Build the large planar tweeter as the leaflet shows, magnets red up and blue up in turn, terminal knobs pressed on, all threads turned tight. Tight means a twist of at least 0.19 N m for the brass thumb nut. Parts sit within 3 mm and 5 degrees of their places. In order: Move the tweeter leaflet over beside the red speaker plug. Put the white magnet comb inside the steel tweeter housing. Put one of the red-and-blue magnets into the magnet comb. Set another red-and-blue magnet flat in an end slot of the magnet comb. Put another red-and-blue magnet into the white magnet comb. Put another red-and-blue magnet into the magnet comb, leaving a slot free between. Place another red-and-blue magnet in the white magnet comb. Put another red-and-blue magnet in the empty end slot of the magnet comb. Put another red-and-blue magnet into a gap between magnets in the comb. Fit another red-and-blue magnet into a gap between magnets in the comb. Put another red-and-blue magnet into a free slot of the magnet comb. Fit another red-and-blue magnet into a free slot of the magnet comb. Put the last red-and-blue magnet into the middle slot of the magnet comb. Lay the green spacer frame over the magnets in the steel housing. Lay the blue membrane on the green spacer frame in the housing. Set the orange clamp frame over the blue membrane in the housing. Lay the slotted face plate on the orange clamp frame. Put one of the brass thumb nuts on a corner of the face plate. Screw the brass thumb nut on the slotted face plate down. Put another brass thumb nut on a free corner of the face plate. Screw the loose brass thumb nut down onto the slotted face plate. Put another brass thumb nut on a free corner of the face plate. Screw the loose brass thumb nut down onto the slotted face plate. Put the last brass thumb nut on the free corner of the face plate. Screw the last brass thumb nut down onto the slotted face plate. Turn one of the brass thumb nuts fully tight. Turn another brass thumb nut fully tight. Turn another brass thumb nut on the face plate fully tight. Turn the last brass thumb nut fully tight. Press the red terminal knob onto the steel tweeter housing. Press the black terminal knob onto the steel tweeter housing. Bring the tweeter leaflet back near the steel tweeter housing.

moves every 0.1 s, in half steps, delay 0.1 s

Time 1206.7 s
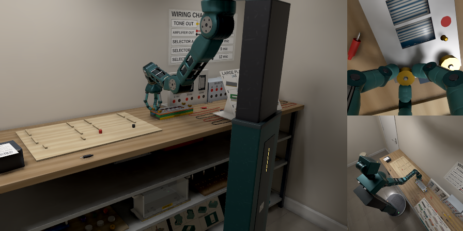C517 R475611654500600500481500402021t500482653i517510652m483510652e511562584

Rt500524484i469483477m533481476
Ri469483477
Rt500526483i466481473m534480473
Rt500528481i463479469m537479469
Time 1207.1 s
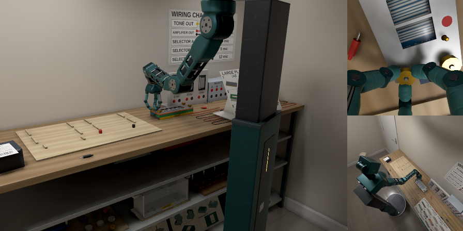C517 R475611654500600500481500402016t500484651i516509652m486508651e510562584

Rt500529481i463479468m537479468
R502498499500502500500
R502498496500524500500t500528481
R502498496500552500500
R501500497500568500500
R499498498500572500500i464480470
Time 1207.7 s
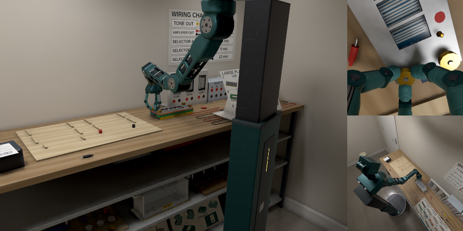C517 R476611654500600500458500409016t500485651i514508651m484509652e507558587

R496498501500572500500i465481471
R497500502502572499500i466482471m539478467
R501500504502574499500t500532480i467482472m537479468
R505500504500574500500i467482472m535480470
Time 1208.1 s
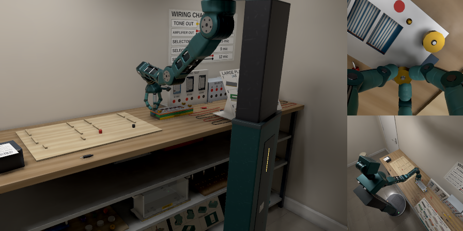C517 R474611654500600501419500442017t500480652i513508651m488507651e501549593

R504500499497550499500i464480470m534480471
R501500494499522498500t500529481i461478468
hold
hold
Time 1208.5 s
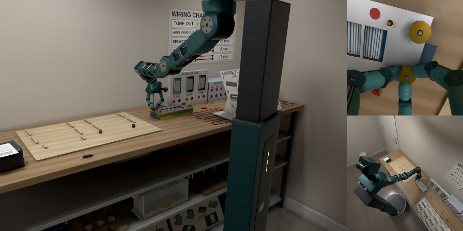C517 R475611655500600500406500466017t500484651i517510652m487507651e499542597

R500500500500500500500i461478467m536480468
Rt500528482i463479469m538479468
hold
hold
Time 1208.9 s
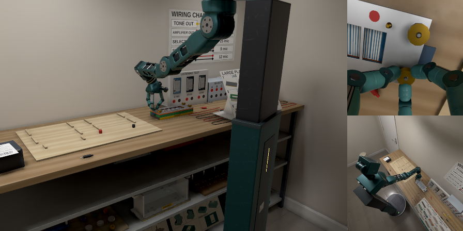C517 R475611654500600500406500466017t500484651i515509651m485508652e499543597

Rt500527483i464480470m536480469
Rt500514493i481489489m520489488
Rt500499500i499500500m501500500
Ri501500500m499500500
Rt500499500i501500500
Rt500499499i501500499m499501499
R498500501t500497500i502501500m498501500
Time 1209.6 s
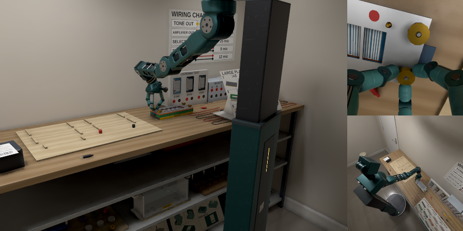C517 R475611654500600500406500466022t500482651i518510652m484509653e499542597

Ri502501499m497502500
Rt500498500m498501500
Rt500500499
Rt500499501i501500501m498501500
Rt500498501
Rt500497501m498501500
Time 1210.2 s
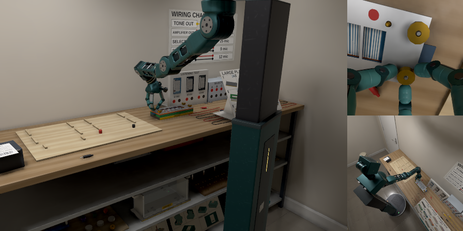C517 R475611655500600500406500466029t500478652i520512652m480512652e499542597

Rt500498501
Ri501500500
hold
R503486501
R508464504500498500500
R527448518498484501500
